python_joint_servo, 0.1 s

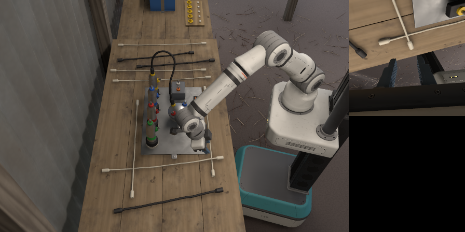R joints -47 42 83 6 79 34, 408 402 992, -34 -22 -91, 20 -97 16, 35. Torso joints 531. Base. Camera 337 1122 2057, 18 -61 -77, -96 -28 0
arm.servo_j([-0.816, 0.725, 1.451, 0.098, 1.374, 0.600])
arm.gripper.move(0.035)
torso.move(0.531)
base.move(0.000, 0.000, 0.000)

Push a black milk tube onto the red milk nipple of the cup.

arm.servo_j([-0.861, 0.837, 1.313, 0.177, 1.509, 0.521])
